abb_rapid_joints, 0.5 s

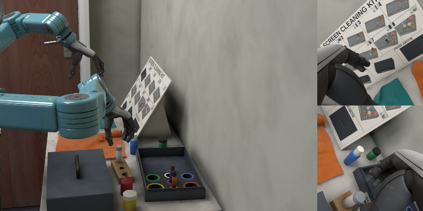R joints 110 49 -98 123 60 -66 63, 519 -142 103, 0 0 -100, 95 32 0, 44, tips 15 18 124, 21 76 126, 4 77 125. L joints 131 53 -95 123 79 -83 71, 504 200 231, 0 0 -100, -100 0 0, 96, tips 15 12 123, 21 -106 124, 4 -106 125. Torso joints 198. Base. Camera 113 -1360 665, 39 86 -33, 92 -40 3
T_ROB_R: MoveAbsJ [110.4,48.8,-97.6,123.0,60.3,-66.1,63.3], vmax, fine, tool0;
T_ROB_R: g_MoveTo 43.8;
T_ROB_R: Set_thumb [15.4,17.5,124.1];
T_ROB_R: Set_index [21.3,75.9,125.7];
T_ROB_R: Set_middle [3.7,76.7,125.3];
T_ROB_L: MoveAbsJ [131.0,53.5,-94.7,123.3,78.7,-82.9,70.7], vmax, fine, tool0;
T_ROB_L: g_MoveTo 96.0;
T_ROB_L: Set_thumb [15.2,12.0,123.1];
T_ROB_L: Set_index [21.2,-105.7,124.2];
T_ROB_L: Set_middle [4.1,-106.2,125.3];
Set_torso [198.0];
Set_base [0.0,0.0,0.0];

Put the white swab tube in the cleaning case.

T_ROB_R: MoveAbsJ [106.8,49.2,-98.9,123.4,55.3,-64.0,64.4], vmax, fine, tool0;
T_ROB_R: g_MoveTo 26.0;
T_ROB_R: Set_thumb [15.5,25.6,124.1];
T_ROB_R: Set_index [21.3,64.2,125.7];
T_ROB_R: Set_middle [4.5,66.9,125.3];
